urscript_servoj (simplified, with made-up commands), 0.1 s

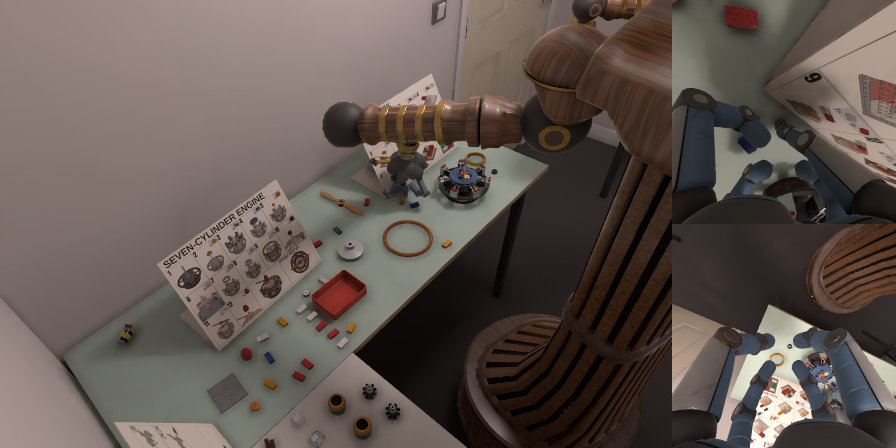R joints 76 79 -88 143 84 -100 -18, 435 -301 1116, 0 0 -100, 10 100 0, 43, tips 0 -32 179, 32 0 179, 0 31 179, -32 0 179. L joints 40 82 -125 102 64 -51 -97, 643 162 829, 15 -9 -98, 98 16 14, 13, tips 0 -2 177, 34 0 132, 0 -35 132, -34 0 132. Torso joints 443. Base. Camera -408 981 1965, 64 -32 -70, -52 -85 -9
right: servoj([1.3216, 1.3705, -1.5439, 2.4896, 1.4647, -1.7463, -0.3171])
right: rq_move(199)
right: set_thumb([0.000, -0.032, 0.179])
right: set_index([0.032, 0.000, 0.179])
right: set_middle([0.000, 0.031, 0.179])
right: set_ring([-0.032, 0.000, 0.179])
left: servoj([0.6984, 1.4334, -2.1785, 1.7839, 1.1182, -0.8842, -1.6879])
left: rq_move(238)
left: set_thumb([0.000, -0.002, 0.177])
left: set_index([0.034, 0.000, 0.132])
left: set_middle([0.000, -0.035, 0.132])
left: set_ring([-0.034, 0.000, 0.132])
set_torso([0.443])
set_base([0.000, 0.000, 0.0000])

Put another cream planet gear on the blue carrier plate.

right: servoj([1.3215, 1.3706, -1.5440, 2.4885, 1.4647, -1.7462, -0.3180])
right: set_middle([0.000, 0.032, 0.179])
left: servoj([0.6860, 1.4322, -2.1855, 1.7885, 1.1091, -0.8826, -1.6653])
left: rq_move(231)
left: set_thumb([0.000, 0.004, 0.180])
left: set_index([0.034, 0.000, 0.133])
set_base([0.000, 0.000, 0.0001])
